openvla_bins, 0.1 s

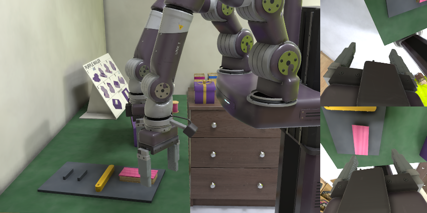R -58 100 1154, 4 95 31, -4 -30 95, 94. L 0 168 905, 3 95 30, 66 -24 72, 94. Base. Camera 561, -2 -96 -29

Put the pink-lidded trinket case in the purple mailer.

123 138 119 129 145 133 255 128 128 128 128 128 128 255 128 128 128
